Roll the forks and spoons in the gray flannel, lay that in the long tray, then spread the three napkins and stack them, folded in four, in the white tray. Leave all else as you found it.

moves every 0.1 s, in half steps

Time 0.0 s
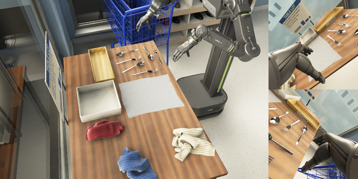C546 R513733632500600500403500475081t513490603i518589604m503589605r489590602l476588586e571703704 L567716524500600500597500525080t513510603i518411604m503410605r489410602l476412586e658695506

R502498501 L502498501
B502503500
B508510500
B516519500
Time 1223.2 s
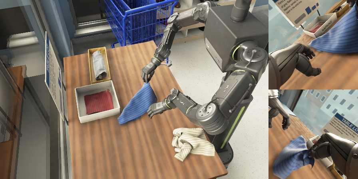C546 R513734490482595474423470443000t512530606i516541605m502540606r489539602l477540591e565691584 L524749442497599514600503501042t513488604i518433605m503433605r489433602l476432592e570668374

R504530524503494495500 L504498509500494500500
R504532522505494495500 L505498512500492500500
R504532522505494495500 L505498512500492500500
R505532520505494495500 L505500512500492500500
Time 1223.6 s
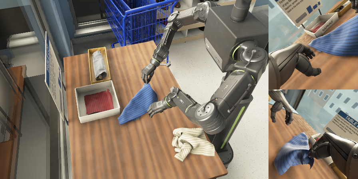C546 R513740493486596475425473440000t512530606i516542605m502540606r489539602l477540591e566689586 L524749444496599514600503506042t513488604i518433605m503433605r489433602l476432592e569669375

R504532522505496495500 L505500512500492500500
R505534520505496495500 L504500509500492500500
R504534522503496495500 L506498510500492500500
R505534520503494495500 L506498510500492500500
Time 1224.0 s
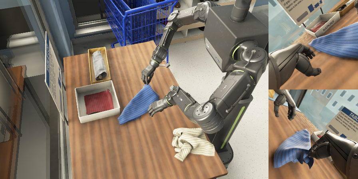C546 R514745496489597477425477438000t512530606i516542605m502540606r489539602l477540591e566688587 L525749445496599513599503510042t513488604i518433605m503433605r489433602l476432592e568671377

R503534521503494495500 L505498512500492500500
R505532520505494495500 L503500511500492500500
R503532521505494495500 L503500511502492501500e490506514
R505532520505494495500 L504500509499492502500
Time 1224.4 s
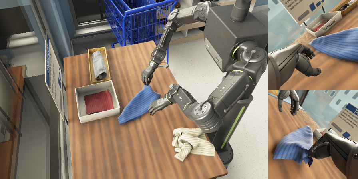C546 R514751500493598480427481434000t512530606i516542605m502540606r489539602l477540591e566687588 L525749447495599514599503515042t513488604i518433605m503433605r489433602l476432592e567672379

R503534521505496495500 L506498510499492502500
R505534520505496495500 L506498510500492500500
R503530519503496497500 L504498509500492500500
R504526516503496497500 L504500509500494500500
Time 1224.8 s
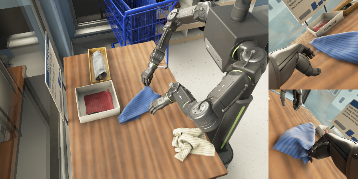C546 R515757504496598482428484432000t512530606i516542605m502540606r489539602l477540591e565686588 L526749449494599513598503520042t513488604i518433605m503433605r489433602l476432592e566673381

R503518513503496497500
R504512509 L503500505500496500500
R503506505
hold
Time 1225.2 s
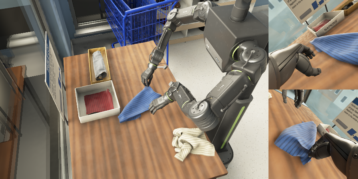C546 R515759506497598483429486431000t512530606i516542605m502540606r489539602l477540591e565685588 L526749450494599513598503522042t513488604i518433605m503433605r489433602l476432592e565674382

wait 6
R501494496 L502496499
R500486494499502502500 L503494497501502502500
R497474487497504503500e496496501 L502492494
R495462482497506505500 L503488490503502503500
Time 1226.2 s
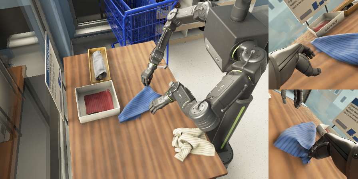C546 R515758505497598482429485432000t512530606i516542605m502540606r489539602l477540591e565685588 L526749450494599513598504521042t513488604i518433605m503433605r489433602l476432592e565674381

R492452475494508507500 L503486488505502503500
R491442473494510507500 L501482488505504503500
R489440470494512509500 L502482486505504505500
R489438470494512509500 L502480486505504505500
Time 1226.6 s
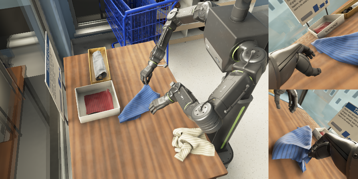C546 R513749500492598480426481436000t512530606i516542605m502540606r489539602l477540591e565685588 L526746448492598516598505519042t513488604i518433605m503433605r489433602l476432592e567672378

R490438468494512509500 L502482486505504505500
R490436468494510509500 L502482486505504503500
R488436468494510509500 L502482486505504503500e511482482
R488436468494512507500 L502482486505502503500
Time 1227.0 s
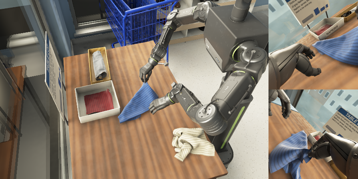C546 R510739495486596477423475441000t512530606i516542605m502540606r489539602l477540591e564687587 L525743446490598519598507517042t513488604i518433605m503433605r489433602l476432592e570670375

R487436470494512507500 L502480486505502505500
R489436470494512509500 L502480486505504505500
R489436470494510509500 L502480486505504505500
R491438473494510509500 L502482486505504503500
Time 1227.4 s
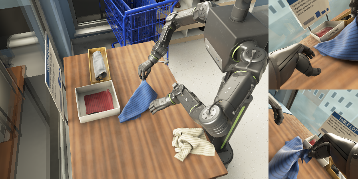C546 R508728490481595475420470448000t512530606i516542605m502540606r489539602l477540591e562688584 L525740443488597522598509516042t513488604i518433605m503433605r489433602l476432592e573668371

R490436477495510509500 L503480488507504504500
R489434480495510511500e479500484 L501480488507504504500
R489432487495508511500 L501478490509502505500
R490432491493506511500 L501476490509502505500
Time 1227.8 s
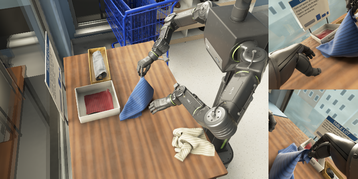C546 R505717487474593473419464453000t512530606i516542605m502540606r489539602l477540591e559689581 L525737442486596526598511514042t513488604i518433605m503433605r489433602l476432592e576666368

R489430493493506511500 L500476492509502505500
R491430495493506511500 L502474492509504505500
R490430497494506513500 L500476492509504505500
R490430497494506513500 L502474492511504505500
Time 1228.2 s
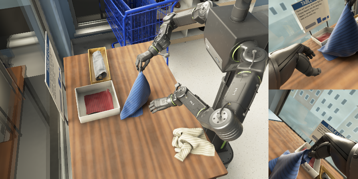C546 R503707486468590471420458457000t512530606i516542605m502540606r489539602l477540591e557687581 L525733440484594531598512513042t513488604i518433605m503433605r489433602l476432592e580664365

R490430497494506513500 L501476490511502505500e521484483
R490428497495506511500 L503476490511502505500
R490430497495506511500 L501476490509502505500
R490430497493504511500 L500476492509502505500
